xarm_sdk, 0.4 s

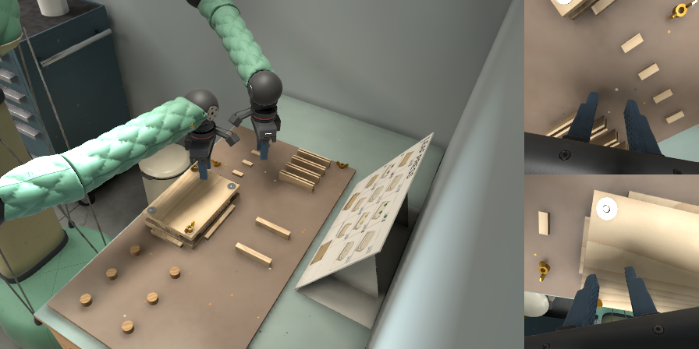R 642 218 105, 0 0 -100, 41 -91 0, 32. L 735 365 110, 0 0 -100, -69 73 0, 32. Base. Camera 1178 -439 888, -35 64 -69, 86 51 3
right.set_servo_cartesian([641.6, 217.6, 105.0, -180.0, 0.2, 24.4])
right.set_gripper_position(251)
left.set_servo_cartesian([735.1, 365.3, 110.5, 179.9, -0.2, -136.7])
left.set_gripper_position(251)
base.move(0.0, 0.0, 0.0)

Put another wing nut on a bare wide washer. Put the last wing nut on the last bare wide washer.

right.set_servo_cartesian([607.0, 299.6, 91.9, -179.8, 0.0, 7.3])
left.set_servo_cartesian([809.5, 430.4, 103.5, 180.4, 0.1, -145.2])
base.move(0.0, 0.1, 0.0)
